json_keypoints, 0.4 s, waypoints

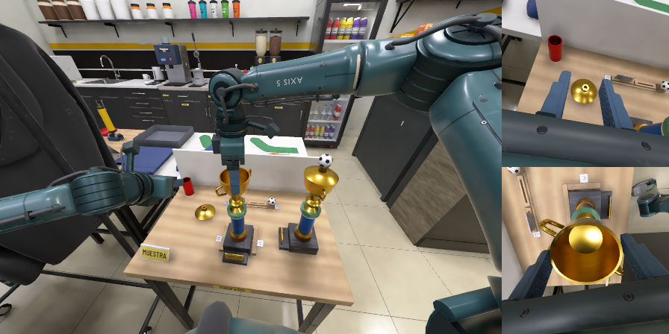R 454 -33 294, 0 0 -100, -99 11 0, 83. L 521 147 247, 79 -23 -57, -28 -96 0, 36. Base. Camera 116 -15 560, 81 -14 -57, -17 -99 0
{"right": {"points": [454.2, -33.6, 413.6, 505.4, -38.8, 293.5, 402.8, -27.7, 293.6]}, "left": {"points": [426.2, 174.2, 316.0, 512.8, 119.8, 247.2, 528.5, 174.0, 247.2]}, "base": [0.0, 0.0, 0.000]}

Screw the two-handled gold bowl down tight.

{"right": {"points": [454.1, -32.1, 427.2, 506.9, -14.3, 307.1, 400.6, -49.2, 307.3]}, "left": {"points": [426.6, 174.5, 316.2, 513.2, 119.9, 247.6, 528.9, 174.1, 247.4]}, "base": [0.0, -0.3, 0.000]}
